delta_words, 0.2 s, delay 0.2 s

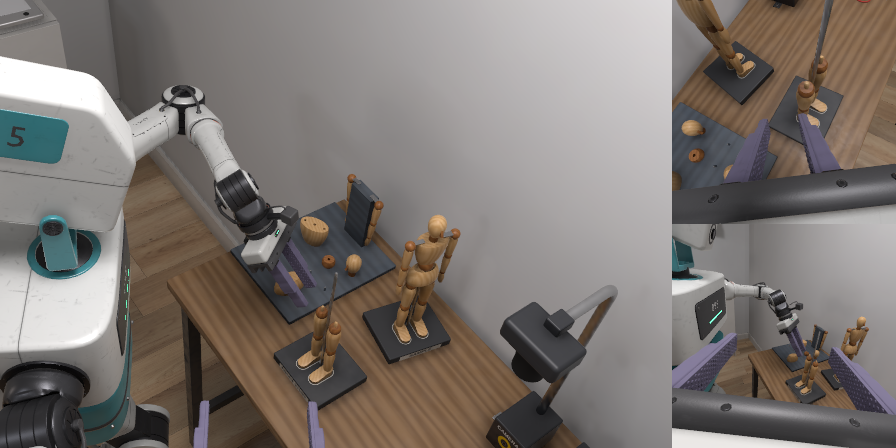R -1 902 498, -7 21 98, 100 3 7, 128. L 68 1174 917, 53 83 -18, -31 -1 -95, 40. Base. Camera 1346, 8 73 68, 99 -11 0

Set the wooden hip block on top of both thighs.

R right 0 L left 30 down 36 away 77 ccw 31 tipleft 3 open 18 B500500500
